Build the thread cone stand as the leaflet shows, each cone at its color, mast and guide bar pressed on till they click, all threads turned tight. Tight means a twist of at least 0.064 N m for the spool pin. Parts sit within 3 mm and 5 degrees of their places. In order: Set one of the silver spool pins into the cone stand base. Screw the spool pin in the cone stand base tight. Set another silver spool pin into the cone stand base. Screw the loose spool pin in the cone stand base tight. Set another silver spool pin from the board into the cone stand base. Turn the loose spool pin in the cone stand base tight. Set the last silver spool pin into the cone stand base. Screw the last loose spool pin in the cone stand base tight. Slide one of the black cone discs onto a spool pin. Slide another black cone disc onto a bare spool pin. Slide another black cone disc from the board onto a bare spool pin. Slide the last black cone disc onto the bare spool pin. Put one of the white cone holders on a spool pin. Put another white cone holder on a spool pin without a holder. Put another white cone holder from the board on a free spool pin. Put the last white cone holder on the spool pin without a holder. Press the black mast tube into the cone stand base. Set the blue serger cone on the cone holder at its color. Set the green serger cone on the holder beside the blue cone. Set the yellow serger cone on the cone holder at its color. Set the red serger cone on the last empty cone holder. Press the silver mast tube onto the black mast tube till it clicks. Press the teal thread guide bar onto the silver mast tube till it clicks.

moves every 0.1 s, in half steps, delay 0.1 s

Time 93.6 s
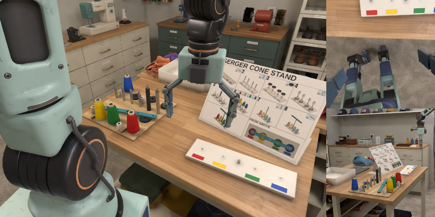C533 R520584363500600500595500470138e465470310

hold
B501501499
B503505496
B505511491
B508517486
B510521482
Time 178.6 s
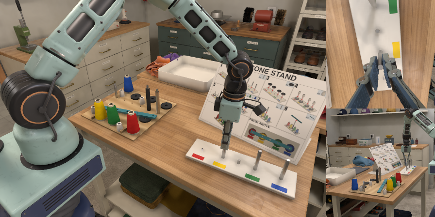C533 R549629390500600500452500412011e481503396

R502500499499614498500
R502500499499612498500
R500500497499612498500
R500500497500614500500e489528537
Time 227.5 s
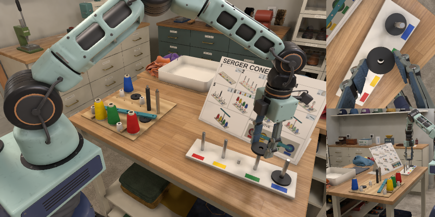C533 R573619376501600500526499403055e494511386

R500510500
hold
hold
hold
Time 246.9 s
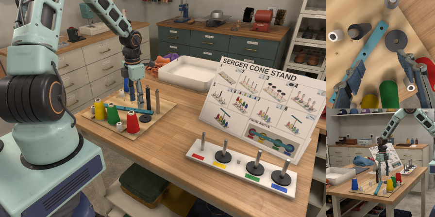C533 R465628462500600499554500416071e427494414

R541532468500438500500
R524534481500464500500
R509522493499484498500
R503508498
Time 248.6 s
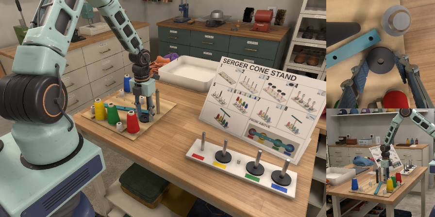C533 R474643455501600500587499451053e441500418

R500482500
R503458498
R514430486501506502500
R532420470500512500500
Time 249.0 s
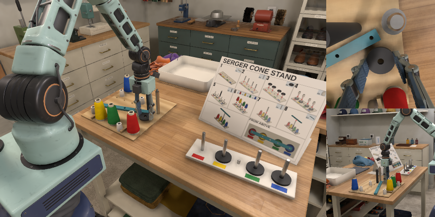C533 R475639454501600500587499451053e440498416

R554426452500520500500
R569442435500526500500
R580456427498530501500
R583466424498532501500e523486471
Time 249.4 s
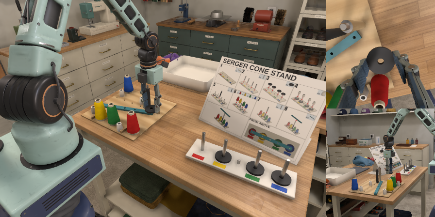C533 R485624445501600501579500439053e441488404

R585476423499534498500
R585480423499534498500
R586482422499532498500
R587484423500532500500
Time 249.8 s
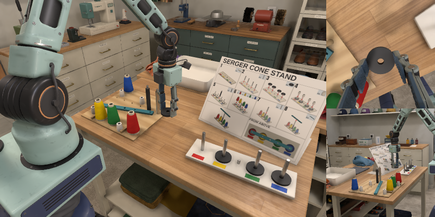C533 R503618427500600500562500421053e447485398

R585484423500532500500
R583484422497532500500
R580492427499532498500
R572504436499528498500
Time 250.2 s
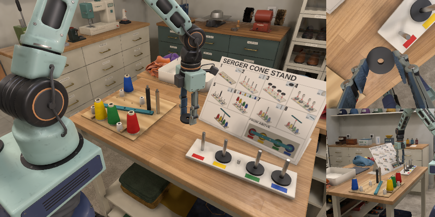C533 R521614410500600500541500409053e456486395

R549518456499518498500
R525526477500510500500
R509518493
hold
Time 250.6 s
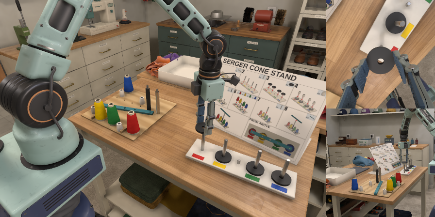C533 R532617400500600500527500404053e465490394

hold
hold
R500502500
R500506500
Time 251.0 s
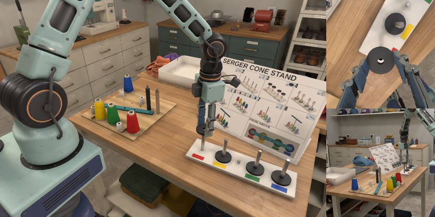C533 R532618400500600500526500404053e465491394

R498508501
R498510501e500504510
R500510500
R500512500
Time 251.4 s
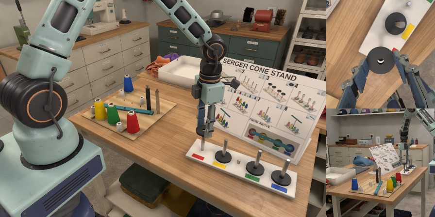C533 R532619400500600500527500404053e466492395

R500510500
R500506500
hold
hold
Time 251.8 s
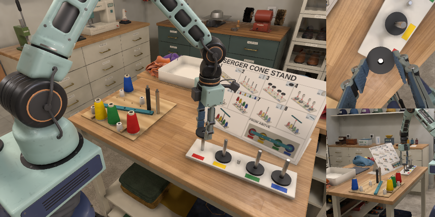C533 R532621400500600500527500404053e467492396

hold
R500522500
R500546500
R500564500
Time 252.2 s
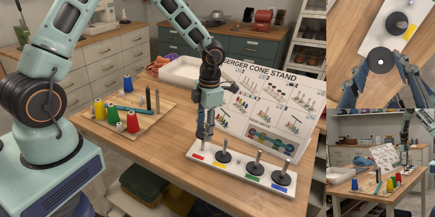C533 R532624400500600500527500404053e468493397

R500570500
R500564500
R500552500500500497515
R500532500
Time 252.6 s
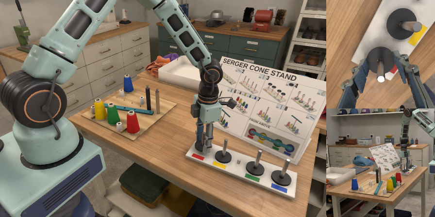C533 R532637400500600500527500404053e475500399

R500512500
hold
hold
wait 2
R500476500
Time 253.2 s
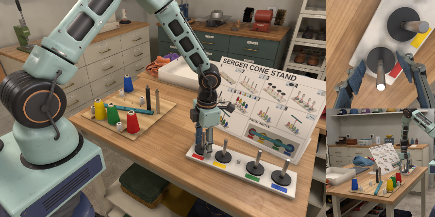C533 R532641400501600500527499404068e477503400

R500450500
R500418500
R499398498
R497386502e441450477
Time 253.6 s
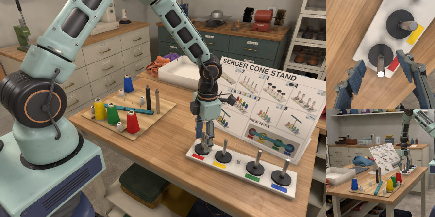C533 R532634400501600500527499404068e472497398

R492388509500500503468e441456477
R476402534500496503500e440460482
R456418560498492501500
R438446582498488501500
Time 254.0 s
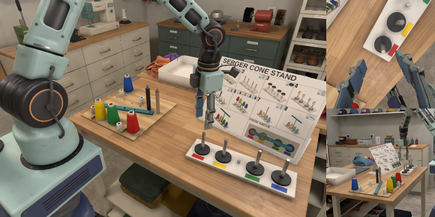C533 R531610401501600500527500404064e459486393

R430466596498486501500
R427484601500486500500
R428492600500488500500
R426496599500488500500
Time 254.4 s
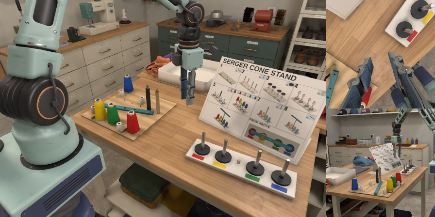C533 R518599420501600499535499406036e447482393

R425498602501486502500
R427498601501486502500e466512532
R427498598501486502500
R426498599500486500500
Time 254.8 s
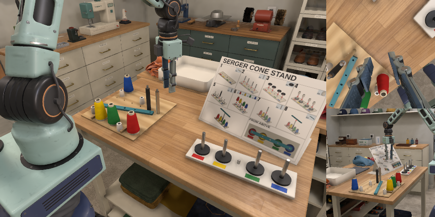C533 R501598444501600499545499411036e439484399

R427498601500486500500
R426502599501488502500
R427508598501488502500
R426518599503486500500
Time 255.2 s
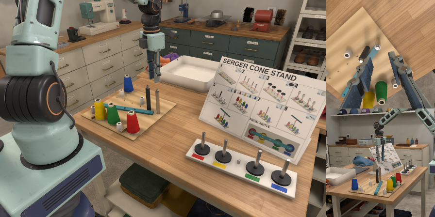C533 R485598466501600499554499416036e433488407

R430530596503486500500
R444554577503490500500
R461578557501492502500e487554551
R479596532
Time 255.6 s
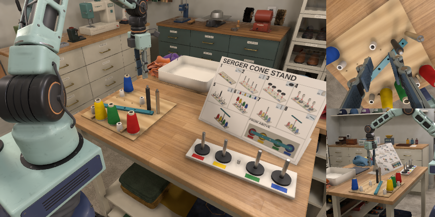C533 R470605486501600499562499421036e430498417

R493600511
R502582499
R503554498
R502526499502500499500
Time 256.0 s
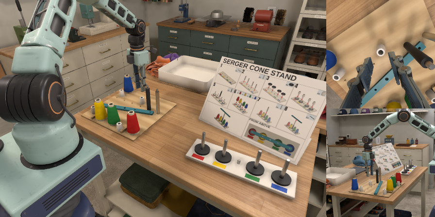C533 R467625490500600499563499422036e430508426

hold
hold
hold
R500522500
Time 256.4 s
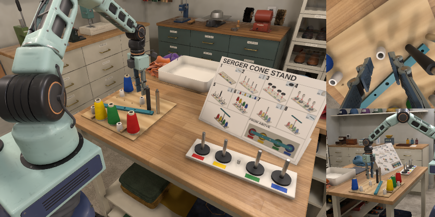C533 R467628490501600500563499423036e430510427

R500546500
R500556500
R500550500500500500478
R500530500
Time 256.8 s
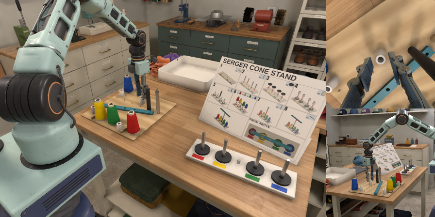C533 R467636490501600500563499422036e431514429

R500512500
R501502502
hold
hold
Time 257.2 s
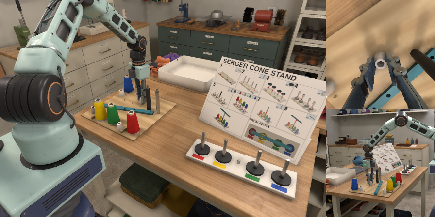C533 R467640490501600500563499422024e431516431

hold
hold
R500478500
R500452500
R504422499
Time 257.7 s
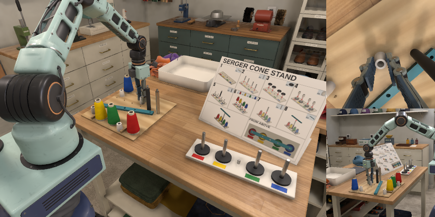C533 R468639490501600500563499422024e431515430

R513408494
R541412488
R575428479498502501500
R602448471498504501500e543486484
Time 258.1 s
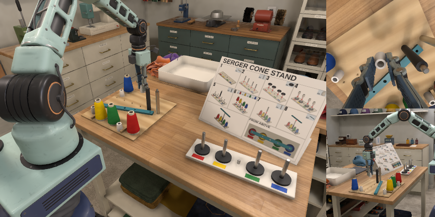C533 R470623490501600500563500423024e432506424

R611466463500504500500e550496489
R612480458500504500500e555500489
R613488456500504500500e558504490
R614494451500504500500e558508490
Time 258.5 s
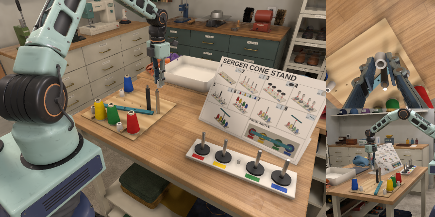C533 R494612481500600500561500421024e443504421

R610498446502504499500
R608498440500504497500
R606498437499504498500
R602498432499504498500
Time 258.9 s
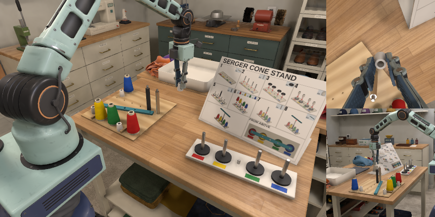C533 R518611469500600500559500419024e456506418

R599498429500504500500
R596496424500504500500
R592496420499504498500
R588496415500504497500
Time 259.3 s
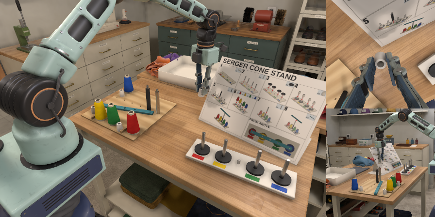C533 R540610453500600500556500417024e469508412

R584496413502506499500e549512469
R582498407e549514469
R575498405499504498500
R572496400499504498500
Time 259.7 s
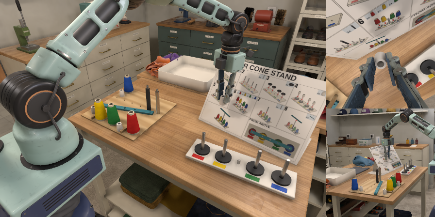C533 R558610434500600500553500415024e480511405

R567498398500504500500
R563498396500504500500
R559498394499504498500
R554496391499504498500
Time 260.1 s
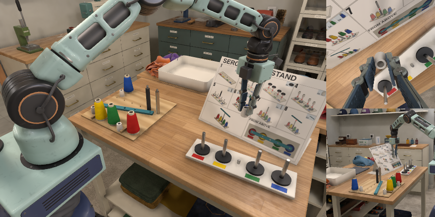C533 R571609414500600500551500414024e490513395

R550498386500504500500
R548498386500504500500
R543498387499504498500
R535506393499504498500
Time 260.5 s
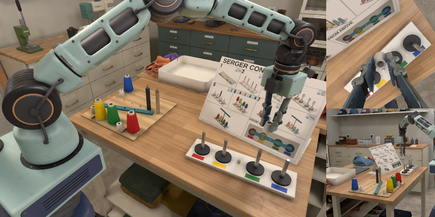C533 R584609387500600500548500412024e499516383

R530516402
R521526433500502500500
R510530464
R504520489
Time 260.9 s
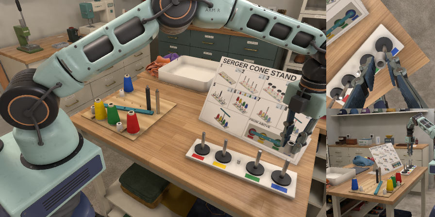C533 R590612367500600500546500411024e505520373

R500506497
hold
hold
hold
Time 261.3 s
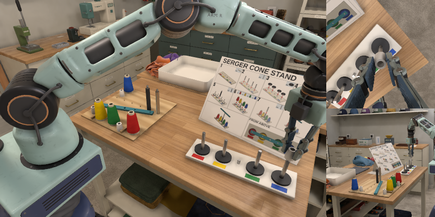C533 R590614365500600500546499411024e505521372

R500504500
R501510502e502510509
R501512502
R500512500
R500510500
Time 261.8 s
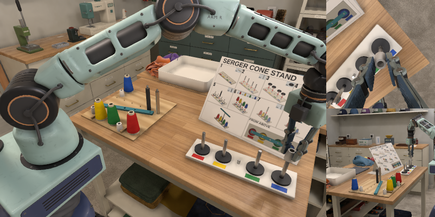C533 R590616365500600500546500411024e506523373

R500510500
hold
hold
hold
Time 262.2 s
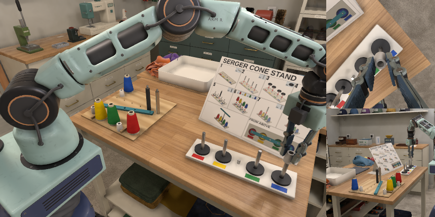C533 R590618365500600500546500411024e506523373

R500520500
R500542500
R500560500
R500562500
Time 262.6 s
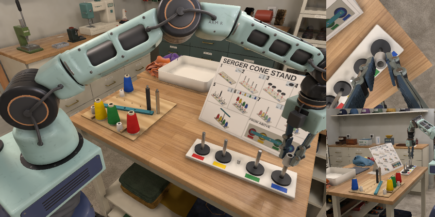C533 R590621365500600500546500411024e507525373

R500558500
R500546500500500500511
R500528500
R500512500
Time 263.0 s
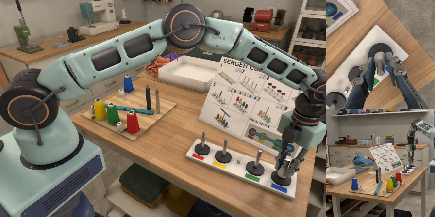C533 R590633365500600500546500411024e509531373

hold
hold
hold
R500476500
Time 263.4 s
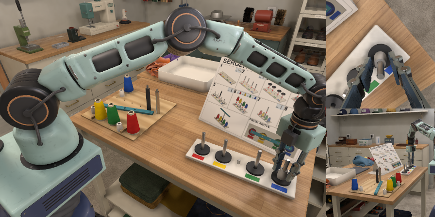C533 R590636365500600500546500411035e509532373

R500448500
R500416500
R494400502
R476396514500494500500
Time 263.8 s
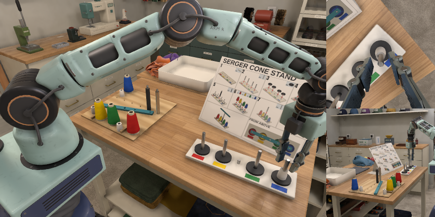C533 R590623365500600500546500411035e507527373

R448412528500486500500
R421436545500478500500
R401462555498472501500e421414539
R392484563498470501500e417424537
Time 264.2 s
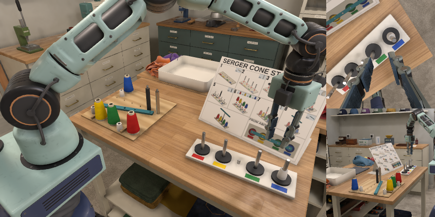C533 R577606373501600500556499417035e496509377

R390494564500468503500e421434526
R389500562500468503500
R389504562500470503500
R390506561498470501500
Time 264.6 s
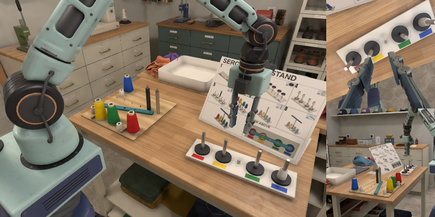C533 R554605387501600500574499433035e478493383

R390506561500470503500
R390504561500470503500
R390504561500470503500
R390506564501470502500
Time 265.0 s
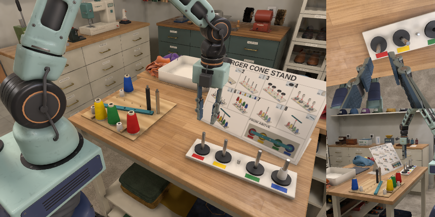C533 R533606399501600499586499449035e463484383

R389506562501470502500
R390506561498470501500
R392504563498470501500
R392504563501470502500
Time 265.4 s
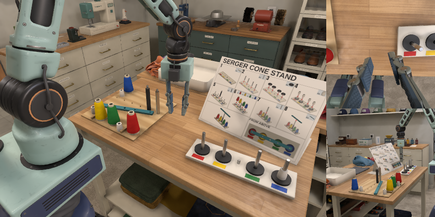C533 R506607414501600499596499473035e450478382

R390504561501470502500
R389506562501468502500
R392506563500470503500
R390506561500470503500e464500513
